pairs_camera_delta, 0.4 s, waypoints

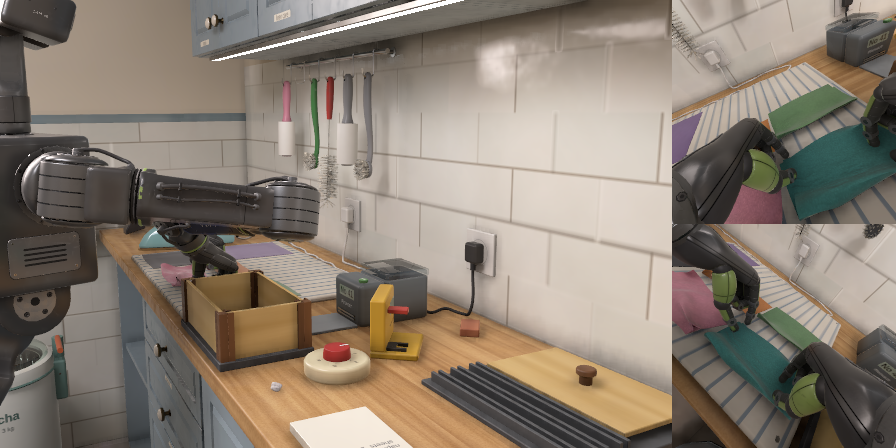R -258 149 1359, -12 94 31, 73 -12 67, 4, tips 15 34 124, 15 61 125, 6 44 74, -10 40 66, -22 40 59. L -284 124 1497, 14 98 -12, -90 8 -43, 7, tips 15 -30 125, 15 -62 126, 6 -43 75, -10 -40 66, -21 -40 60. Base. Camera 406, -1 -99 -17

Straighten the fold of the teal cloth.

R: position x=-4 y=-30 z=+2 rotation rx=+0.0 ry=+0.4 rz=+0.1 grip=-4 thumb thumb_x=+0 thumb_y=+0 thumb_z=+1 index index_x=+1 index_y=-2 index_z=+0 middle middle_x=-1 middle_y=+0 middle_z=+0 ring ring_x=+0 ring_y=+0 ring_z=+0 little little_x=+0 little_y=+0 little_z=+0 | L: position x=-5 y=-28 z=-1 rotation rx=+0.0 ry=+0.1 rz=+0.1 grip=-4 thumb thumb_x=-1 thumb_y=-4 thumb_z=-1 index index_x=+0 index_y=+2 index_z=+0 middle middle_x=+0 middle_y=+0 middle_z=+0 ring ring_x=+0 ring_y=+0 ring_z=+0 little little_x=+1 little_y=+0 little_z=-1 | base forward=+0 left=+0 turn_left=+0.0
